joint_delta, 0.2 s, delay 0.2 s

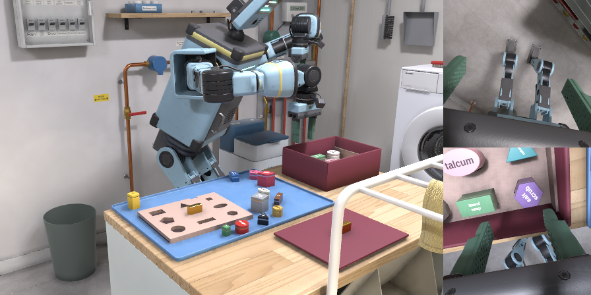R joints 117 60 -88 110 -87 92 82, 471 -303 127, 0 1 -100, -52 -86 -1, 58. L joints 139 38 -82 125 -62 97 -90, 343 129 271, 0 0 -100, 0 -100 0, 110. Torso joints 419. Base. Camera 792 -1782 535, -37 88 -29, 92 39 0

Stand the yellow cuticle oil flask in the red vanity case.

R474706515598492499374493
